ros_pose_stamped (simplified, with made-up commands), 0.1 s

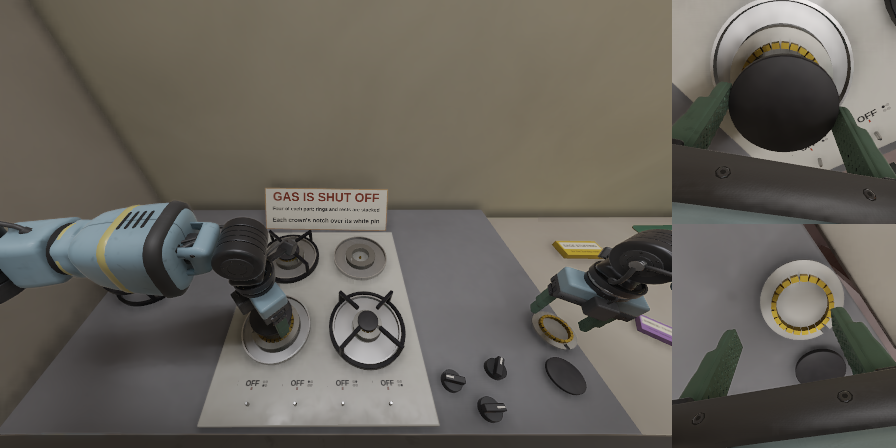R 391 -486 67, 1 0 -100, -45 -89 0, 78. L 387 137 88, 0 0 -100, -74 -68 0, 86. Base. Head 0 44. Camera 168 0 553, 73 0 -69, 0 -100 0
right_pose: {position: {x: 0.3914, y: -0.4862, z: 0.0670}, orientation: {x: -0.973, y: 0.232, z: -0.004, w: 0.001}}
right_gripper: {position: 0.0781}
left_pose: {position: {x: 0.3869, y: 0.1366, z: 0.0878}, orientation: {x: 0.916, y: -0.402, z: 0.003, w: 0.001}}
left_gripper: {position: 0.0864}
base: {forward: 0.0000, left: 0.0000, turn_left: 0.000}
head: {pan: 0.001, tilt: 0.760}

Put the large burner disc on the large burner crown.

right_pose: {position: {x: 0.3861, y: -0.5037, z: 0.0644}, orientation: {x: -0.976, y: 0.218, z: -0.001, w: 0.000}}
left_pose: {position: {x: 0.3872, y: 0.1373, z: 0.0892}, orientation: {x: 0.916, y: -0.402, z: 0.004, w: 0.000}}
left_gripper: {position: 0.0723}
base: {forward: 0.0001, left: -0.0001, turn_left: 0.000}
